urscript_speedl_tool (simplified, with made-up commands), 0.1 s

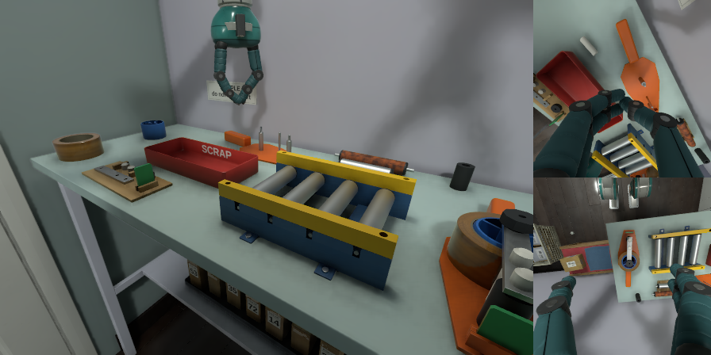R 218 -78 138, 0 100 -1, -79 0 61, 126, tips 0 -75 146, 12 74 147, -12 74 147. L -54 66 525, 1 100 -3, 95 0 31, 0, tips 0 5 145, 12 -4 146, -12 -5 146. Base. Camera 190, 0 42 91, 100 0 0

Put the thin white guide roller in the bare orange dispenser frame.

right: speedl(in_tool([0.000, 0.000, 0.000, 0.00, 0.00, 0.00]), a=5)
right: rq_move(0)
right: set_thumb([0.000, 0.000, 0.000])
right: set_index([0.000, 0.000, 0.000])
right: set_middle([0.000, 0.000, 0.000])
left: speedl(in_tool([0.048, -0.046, 0.010, 0.28, 0.37, -0.23]), a=5)
left: rq_move(255)
left: set_thumb([0.000, 0.050, 0.006])
left: set_index([0.000, -0.040, 0.005])
left: set_middle([0.000, -0.041, 0.004])
set_base([0.000, 0.000, 0.00])
